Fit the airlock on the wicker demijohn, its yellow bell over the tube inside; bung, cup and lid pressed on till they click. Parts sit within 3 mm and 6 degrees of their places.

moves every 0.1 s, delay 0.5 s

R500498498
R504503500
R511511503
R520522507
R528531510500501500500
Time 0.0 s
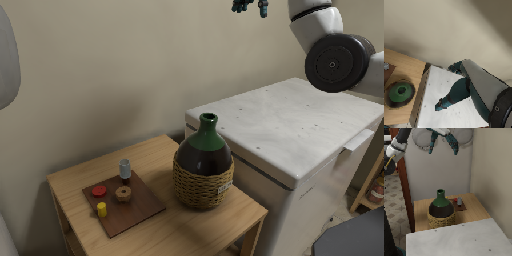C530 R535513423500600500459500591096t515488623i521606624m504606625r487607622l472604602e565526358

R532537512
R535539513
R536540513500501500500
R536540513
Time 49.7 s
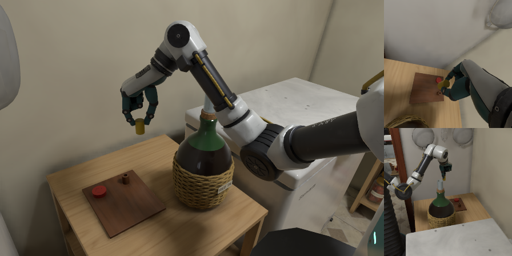C530 R472575388500600501404500473009t516530624i516562625m507545563r490542556l478542551e545576359

R549478517500491500500
R547483516499491500500
R542488514499492500500
R534493512499494500500
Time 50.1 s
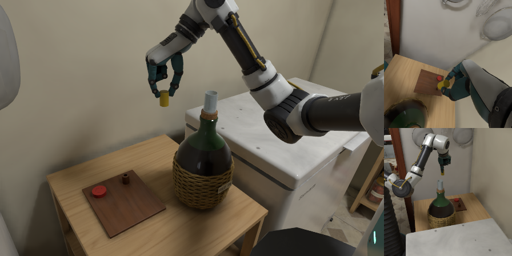C530 R487558394500600501409500459009t516530624i516562625m507545563r490542556l478542551e559561374

R524500508500496500500
R515505505
R507505502
R503502500
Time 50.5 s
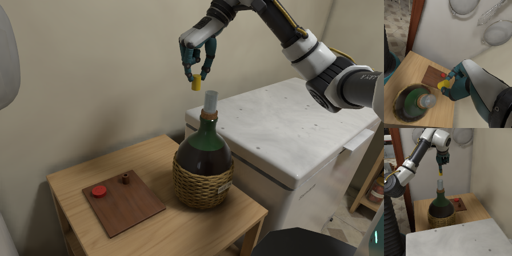C530 R506550402500600500415500448009t516530624i516562625m507545563r490542556l478542551e581544381

hold
hold
hold
hold
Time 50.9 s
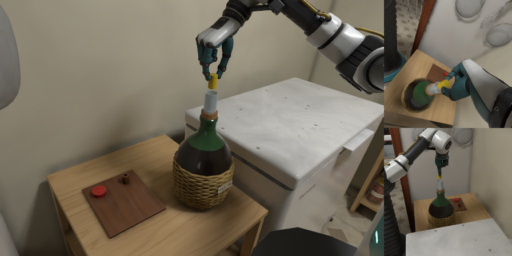C530 R515551406500600501417500444009t516530624i516562625m507545563r490542556l478542551e594531380

hold
R499500499499500501500
R499501499
R499502499499500501500
R499502499499500501500
R499503499
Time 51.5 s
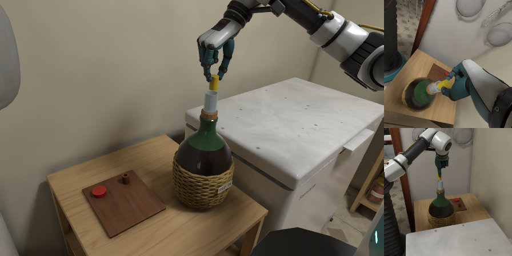C530 R516551406500600500417500444009t516530624i516562625m507545563r490542556l478542551e596529380

R500504499
R500504499
R500504499
R499504499
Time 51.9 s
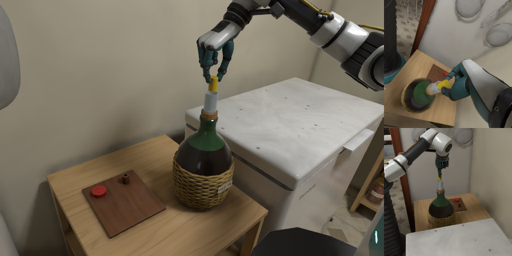C530 R515552406499600499417498444009t516530624i516562625m507545563r490542556l478542551e596529380

R500504498
R500504498
R500504499
R499504499
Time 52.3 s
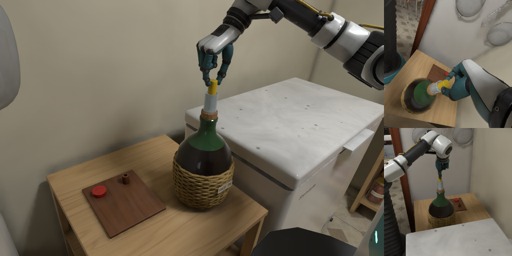C530 R515555406498600498417498444009t516530624i516562625m507545563r490542556l478542551e597529380

R500504499
R500503498
hold
hold
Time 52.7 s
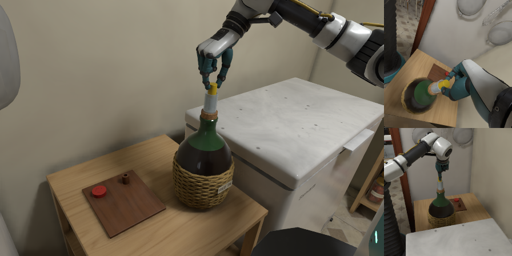C530 R515557406498600498417498444009t516530624i516562625m507545563r490542556l478542551e598527379

hold
Rt500505499i500495499
Rt500499500i500499500
Rt500498500i500502500
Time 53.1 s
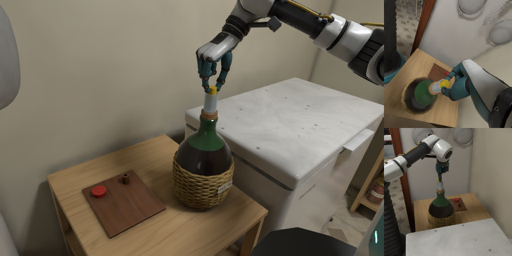C530 R515559406498600498417498444009t516530624i516562625m507545563r490542556l478542551e599527379

Rt500496500i500504500
Rt500490500i500511500m500500502r500499502l500499501
Rt500490500i500512500m500499507l500499504
Rm500498507r500499506l500499503
Rt499497500m499499507r500499504l501499505
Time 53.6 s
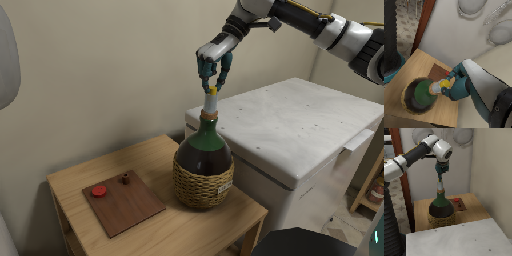C530 R515559406498600498417498444010t516529624i515563626m507545563r490542556l478542551e599527379

Ri499501500m499500505
Rr500500502l500499504
Rm500500502r500500502l500500502
Rr500500502
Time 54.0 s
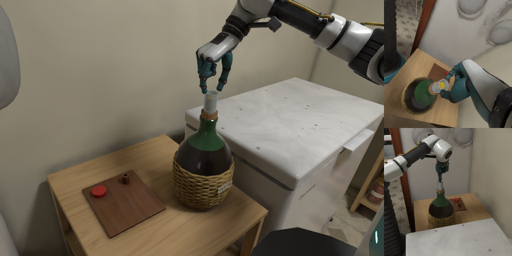C530 R515559406498600498417498444024t516520624i516573626m507544565r490541558l478541553e599527379

R499493499r500500502l500500501
R499485499r500500502
R500478499
R500476499
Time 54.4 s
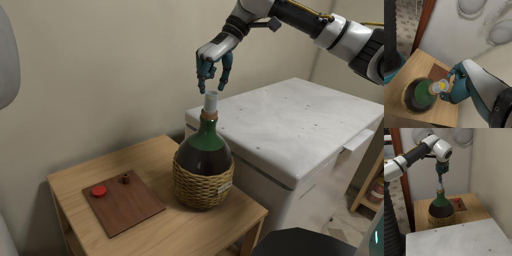C530 R515559406498600498417498444028t515517624i515577625m506543573r490540563l478539558e599527379

R500480499
R500488499
R500494498
hold
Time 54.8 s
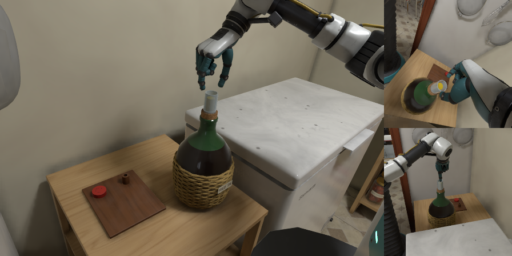C530 R515556406498600498417498444028t515517624i515577625m506543574r490540566l478539560e598528379

hold
hold
Ri500501500m500500501
Rt500493501i501508501m500501512
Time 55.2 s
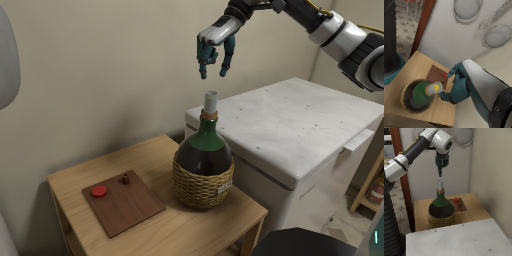C530 R515549406498600498417498444028t515517624i515577625m506543574r490540566l478539560e595530380

Rt500483501i502518501m499513534
Rt500476499i507524499m499544546
Rt500479497i505517498m499557535
Rt500487498i506510498m501543514
Rm501524501
hold
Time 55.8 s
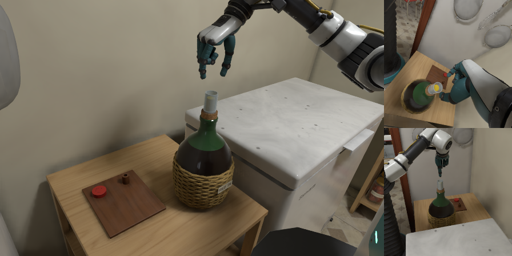C530 R515549406498600498417498444031t515515625i515580626m506543578r490540566l478539560e595530380

hold
R491500498500503500500t500511501i500489501m501488500
R480503498500506500500t500516501i500488501
R467506496500509500500t500515501i500488500m500488500
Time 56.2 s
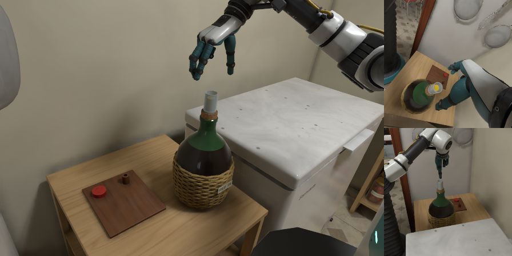C530 R515549406498600498417498444096t515488623i522605624m505600626r490540566l478539560e595530380

R457507495501512499500i500494500m500494500
R449509494501515499500t500505500m500495500r500500499l501500499
R446512494501516500500i500496500m500496500r499500500l501500500
R447518494500517500500t500502500i500496500m500496500r500500501
